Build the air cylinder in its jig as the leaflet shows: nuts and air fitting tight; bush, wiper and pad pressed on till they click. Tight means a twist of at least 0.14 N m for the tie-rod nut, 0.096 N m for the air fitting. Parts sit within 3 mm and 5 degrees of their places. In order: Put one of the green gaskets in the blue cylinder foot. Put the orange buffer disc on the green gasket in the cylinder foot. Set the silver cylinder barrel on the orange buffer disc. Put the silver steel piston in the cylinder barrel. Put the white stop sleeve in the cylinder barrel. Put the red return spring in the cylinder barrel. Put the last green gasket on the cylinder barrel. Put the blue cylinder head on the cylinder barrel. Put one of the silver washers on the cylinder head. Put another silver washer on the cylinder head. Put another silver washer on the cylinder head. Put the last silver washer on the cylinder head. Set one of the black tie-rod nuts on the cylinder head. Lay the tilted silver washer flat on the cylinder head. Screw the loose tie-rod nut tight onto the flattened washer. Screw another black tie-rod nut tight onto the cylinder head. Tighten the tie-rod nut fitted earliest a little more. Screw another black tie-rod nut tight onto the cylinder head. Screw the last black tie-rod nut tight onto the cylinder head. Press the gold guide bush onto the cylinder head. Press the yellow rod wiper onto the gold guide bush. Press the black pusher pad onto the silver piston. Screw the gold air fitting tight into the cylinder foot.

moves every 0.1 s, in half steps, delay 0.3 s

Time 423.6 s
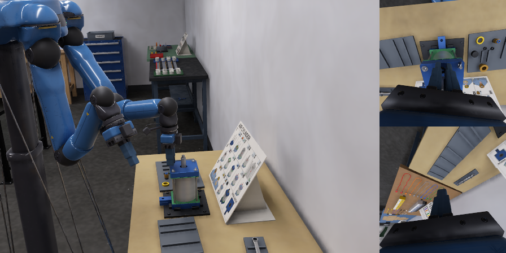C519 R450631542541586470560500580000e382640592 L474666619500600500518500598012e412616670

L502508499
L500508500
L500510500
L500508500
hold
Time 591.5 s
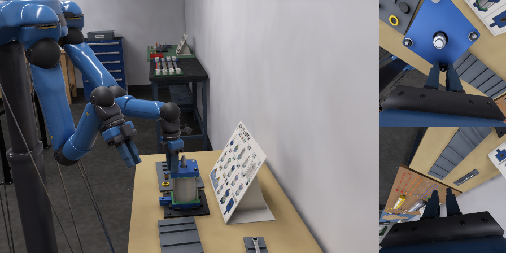C519 R450632542541586469559501581019e382640593 L476668608500600500563500423019e417607662

L500500500501394502500
L500500500500394500500
L500498500500394500500
L498498501500396500500
L500500500500396500500
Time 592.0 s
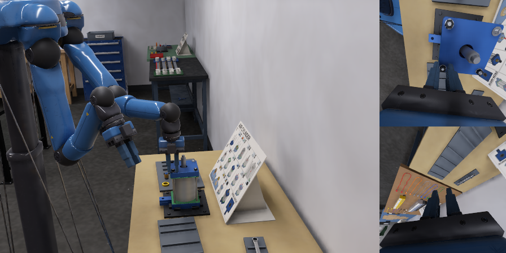C519 R450632542541586469559501581019e382640593 L476669608500600500597500522019e417607662

L500500500500394500500
L500498500500394500500
L498500501500394500500
L500500500500394500500
L500500500500396500500
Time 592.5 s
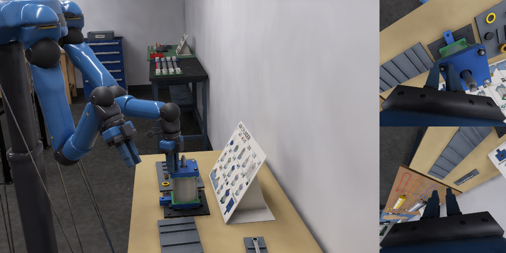C519 R450632542541586469559501581019e382640593 L476668608500600500543500590019e417606662

L500498500500396500500
L498500501500394500500
L500500500500394500500
L500500500500394500500
L500498500499394498500
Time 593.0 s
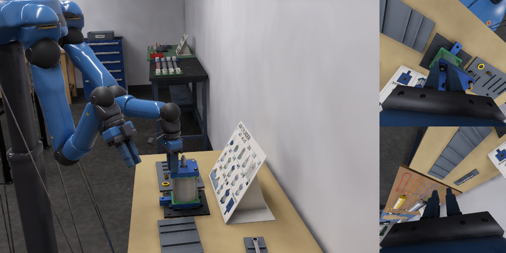C519 R450632542541586469559501581019e382640593 L476669608500600500438499579019e417606662

L498498501499394498500
L498500501500402500500
L500500500500440500500
L500500500500480500500
hold
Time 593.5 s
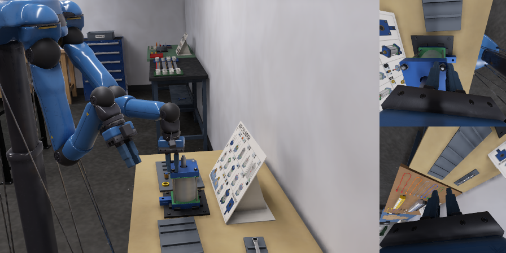C519 R450632542541586469559501581019e382640593 L476668608500600500400500500019e417607662

hold
L500498500500500500489
hold
hold
hold
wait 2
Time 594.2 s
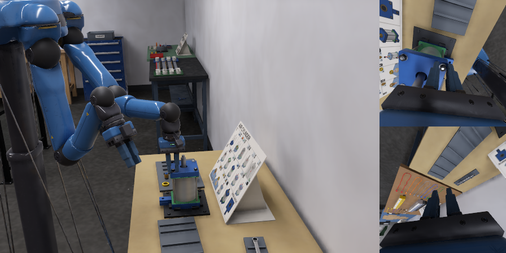C519 R450632542541586469559501581019e382640593 L476668608500600500402500483013e417606662

L500500500500524500500
L500500500500568500500
L500500500500596500500
L498500501500604500500
L498500501500606500500
L498500501500606500500
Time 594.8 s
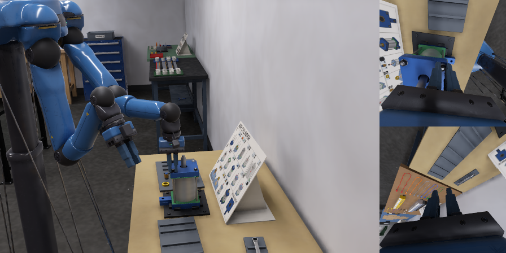C519 R450632542541586469559501581019e382640593 L476668608500600500401500516012e417606662

L498500501500604500500
L498500501500606500500
L498500501500606500500
L498500501500604500500
L498500501501604502500
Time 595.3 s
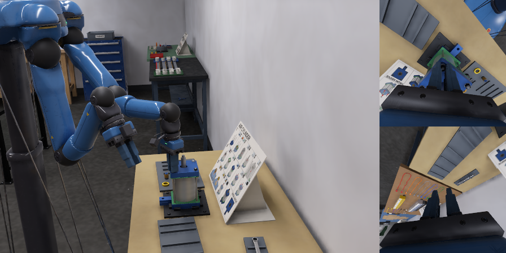C519 R450632542541586469559501581019e382640593 L476669608500600500452500587012e417607662

L497500502501606502500
L497500502500606500500
L497500502500606500500
L497500502500606500500
L498500504500606500500
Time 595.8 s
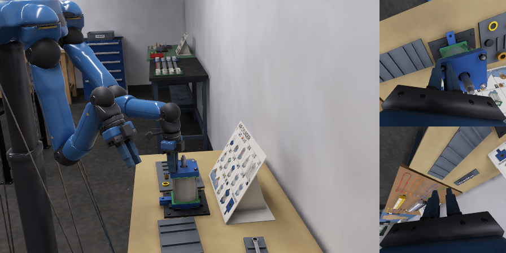C519 R450632542541586469559501581019e382640593 L476669608500600500548500588012e417606662

L498500504502604499500
L499500503502604499500
L499500503502606499500
L499500503500606500500
L499500503500604500500
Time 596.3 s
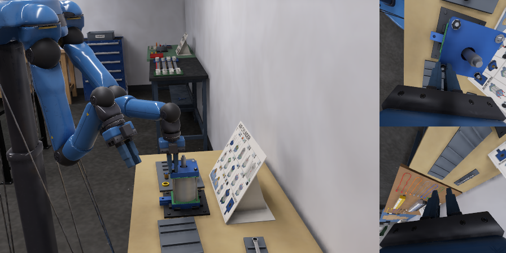C519 R450632542541586469559501580019e382640593 L476669608500600500600500496012e417607662

L499500503500604500500
L499500503502606499500
L499500503502606499500
L499500503500606500500
L501500502500606500500
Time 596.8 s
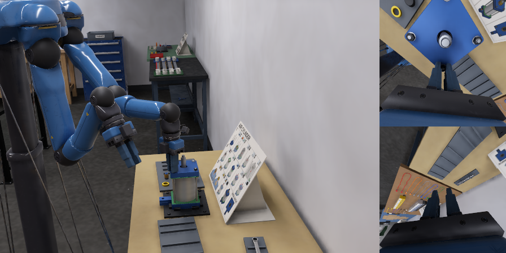C519 R450632542541586469559501581019e382640593 L476669608500600500550500414012e417607662

L501500502500582500514
L501500502500538500507
hold
hold
L500500500500476500500
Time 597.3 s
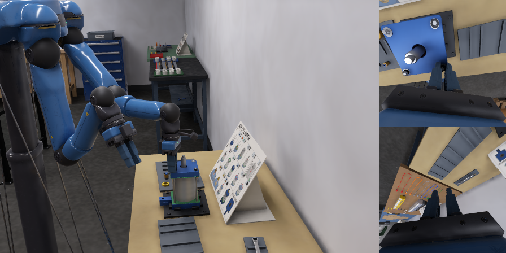C519 R450632542541586469559501581019e382640593 L476669608500600500466500406012e417607662

L499500498500434500500
L499498498500404500500
L498498501500396500500
L498498501500394500500
L500500500500394500500
